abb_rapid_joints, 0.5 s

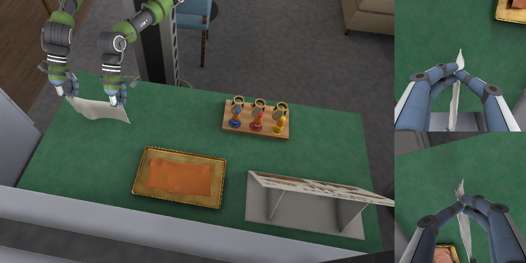R joints -17 1 94 -18 -53 -155, 541 -116 151, 9 0 -100, -99 6 -9, 0, tips 0 -2 144, 12 10 146, -12 11 146. L joints -21 2 92 -21 -54 -150, 541 83 151, 9 0 -100, 99 5 9, 0, tips 0 0 143, 12 -12 145, -12 -12 146. Torso joints 828. Base. Camera 1073 477 979, -50 -8 -86, -20 98 2
T_ROB_R: MoveAbsJ [-16.6,0.5,94.4,-17.7,-52.7,-154.7], vmax, fine, tool0;
T_ROB_R: g_MoveTo 0.0;
T_ROB_R: Set_thumb [0.0,-1.9,143.8];
T_ROB_R: Set_index [11.5,10.3,145.8];
T_ROB_R: Set_middle [-11.5,10.5,145.6];
T_ROB_L: MoveAbsJ [-21.0,2.2,92.5,-20.7,-53.8,-150.2], vmax, fine, tool0;
T_ROB_L: g_MoveTo 0.0;
T_ROB_L: Set_thumb [0.0,0.2,143.3];
T_ROB_L: Set_index [11.5,-11.8,145.5];
T_ROB_L: Set_middle [-11.5,-12.0,145.7];
Set_torso [828.2];
Set_base [0.0,0.0,0.0];

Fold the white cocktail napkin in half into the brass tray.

T_ROB_R: MoveAbsJ [-17.2,16.4,74.1,-24.1,-42.2,-148.9], vmax, fine, tool0;
T_ROB_R: g_MoveTo 0.5;
T_ROB_R: Set_thumb [0.0,7.3,139.1];
T_ROB_R: Set_index [11.5,1.5,142.5];
T_ROB_R: Set_middle [-11.5,4.6,142.9];
T_ROB_L: MoveAbsJ [-13.5,14.9,76.1,-20.0,-41.4,-154.5], vmax, fine, tool0;
T_ROB_L: Set_thumb [0.0,-7.8,138.7];
T_ROB_L: Set_index [11.5,-5.1,142.5];
T_ROB_L: Set_middle [-11.5,-4.1,142.8];
